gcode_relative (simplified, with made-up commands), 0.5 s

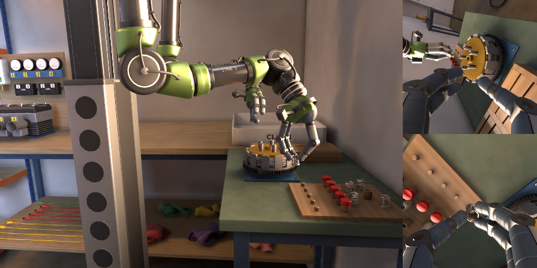R 444 -118 953, 0 0 -100, -79 61 0, 8, tips 0 -12 145, 12 15 146, -12 13 146. L 362 173 1015, 9 -87 -48, -20 46 -87, 21, tips 0 20 145, 12 -18 146, -12 -18 146. Base. Camera 296 -873 1167, -13 97 -20, 99 12 -3

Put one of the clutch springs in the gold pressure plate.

T1 G91 G1 X-12.8 Y97.6 Z32.5 A0.7 B1.0 C-1.1 S0.0
T2 G91 G1 X0.0 Y0.0 Z0.0 A0.0 B0.0 C0.0 S20.8
